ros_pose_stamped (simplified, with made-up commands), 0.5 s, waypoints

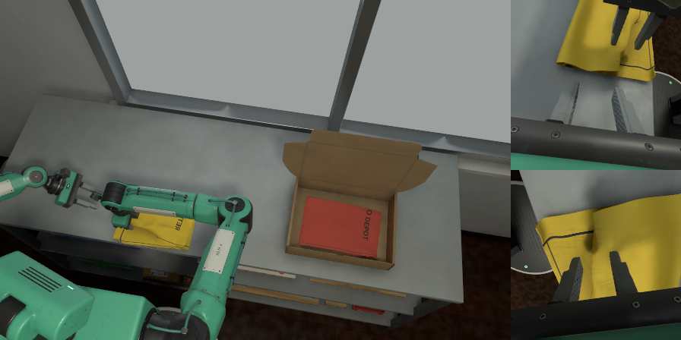R 457 88 42, -2 1 -100, 100 0 -2, 35. L 503 218 77, 2 -77 -64, -100 -2 0, 42. Base. Camera 9 -415 1457, 45 7 -89, 16 -99 0
right_pose: {position: {x: 0.4573, y: 0.0882, z: 0.0417}, orientation: {x: -0.706, y: -0.708, z: 0.001, w: 0.010}}
right_gripper: {position: 0.0347}
left_pose: {position: {x: 0.5025, y: 0.2178, z: 0.0767}, orientation: {x: 0.647, y: -0.635, z: 0.303, w: 0.294}}
left_gripper: {position: 0.0422}
base: {forward: 0.0000, left: 0.0000, turn_left: 0.000}

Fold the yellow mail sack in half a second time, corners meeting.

right_pose: {position: {x: 0.4581, y: 0.0879, z: 0.0216}, orientation: {x: -0.703, y: -0.711, z: 0.005, w: 0.013}}
left_pose: {position: {x: 0.5024, y: 0.2178, z: 0.0768}, orientation: {x: 0.647, y: -0.635, z: 0.303, w: 0.294}}
